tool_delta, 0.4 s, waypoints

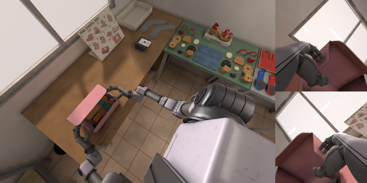R -205 686 236, -88 -3 -48, -43 -38 82, 54, tips 15 14 124, 24 85 125, 5 80 125, -14 80 121, -35 81 110. L -343 686 27, 10 -3 99, 92 39 -9, 54, tips 15 -13 124, 24 -85 125, 5 -81 125, -14 -81 121, -35 -81 109. Base. Camera 1676, 0 93 36, 100 0 0

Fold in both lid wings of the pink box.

R486491490499505490497t500501500i500494500m500499500r500499500l500499500 L486509489502505510498t500500500i500506500m500500500r500501500l500500500 B500500500
